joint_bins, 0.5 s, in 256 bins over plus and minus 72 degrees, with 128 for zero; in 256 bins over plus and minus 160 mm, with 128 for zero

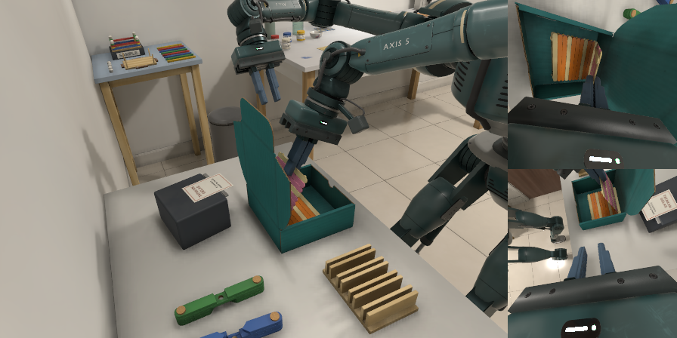R joints 108 53 -99 80 -47 82 -66, 511 -227 189, -2 59 -81, 100 5 1, 22. L joints 120 3 -119 84 95 -62 -9, 552 -27 124, 48 2 -88, 88 4 48, 1. Torso joints 278. Base. Camera 789 480 494, -25 -80 -55, -93 35 -7

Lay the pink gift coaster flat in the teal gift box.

128 128 128 128 128 128 128 50 127 126 123 130 121 133 135 42 128 128 128 128
